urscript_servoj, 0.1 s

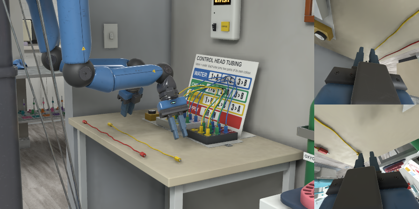R joints -6 -5 97 -28 -92 -68, 413 -290 73, 4 -47 -88, 95 -25 18, 20. L joints -32 4 87 -26 -103 -45, 412 123 73, 4 48 -88, -95 -25 -18, 20. Torso joints 777. Base. Camera -380 -1514 466, 49 85 -20, 87 -50 1
servoj([-0.0962, -0.0843, 1.6873, -0.4953, -1.6050, -1.1951]) # right
rq_move(200) # right
servoj([-0.5510, 0.0653, 1.5210, -0.4537, -1.8007, -0.7797]) # left
rq_move(200) # left
set_torso([0.777])
set_base([0.000, 0.000, 0.0000])

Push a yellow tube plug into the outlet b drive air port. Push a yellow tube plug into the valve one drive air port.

servoj([-0.1504, -0.0944, 1.6399, -0.6030, -1.6252, -1.2262]) # right
servoj([-0.5880, 0.0687, 1.4604, -0.5244, -1.8459, -0.8421]) # left
set_base([0.000, 0.000, 0.0002])
